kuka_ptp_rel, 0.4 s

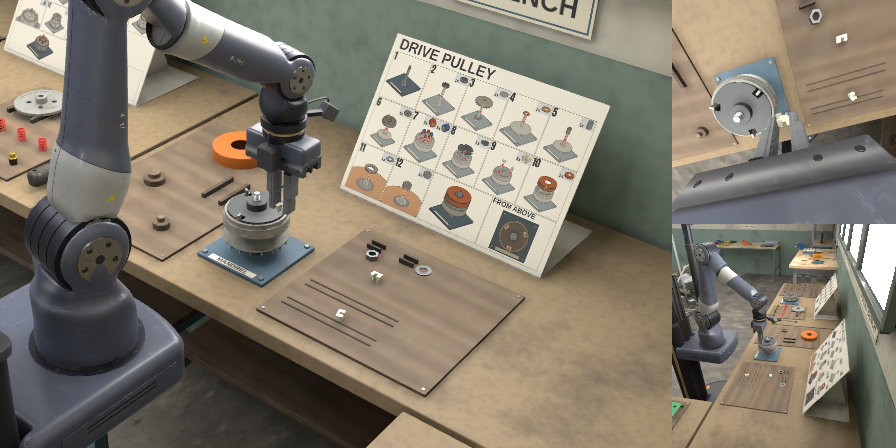R joints 12 16 105 0 59 -14, 398 -78 130, 0 0 -100, 3 -100 0, 17. Torso joints 447. Base. Camera -681 -969 1000, 68 49 -54, 61 -79 5

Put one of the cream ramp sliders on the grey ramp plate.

PTP_REL {A1 -9.21, A2 -4.08, A3 4.67, A4 -0.35, A5 -0.86, A6 8.76}
GRIP(11.5)
